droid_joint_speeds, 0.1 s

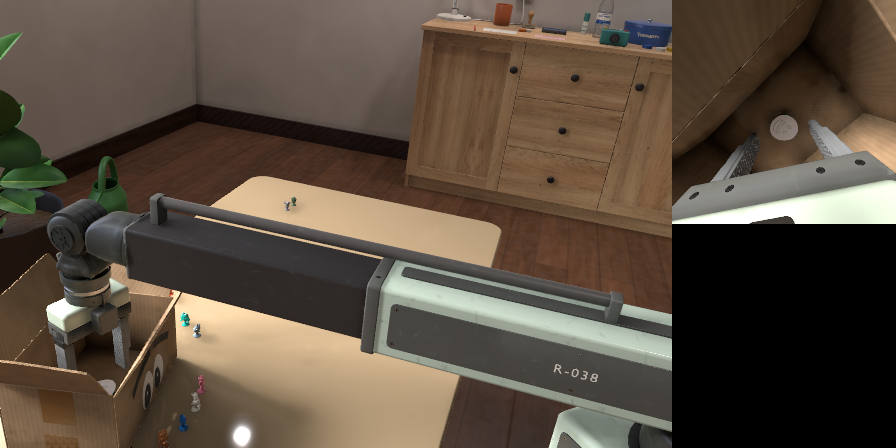R joints 44 309 0 -90 16, 648 -573 52, -1 0 -100, -87 -50 0, 80. Torso joints 258. Camera 677 272 710, -41 -81 -43, -90 42 7

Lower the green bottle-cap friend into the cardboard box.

[0.00, 0.000, 0.00, 0.00, 0.00, 0.27, 0.099]
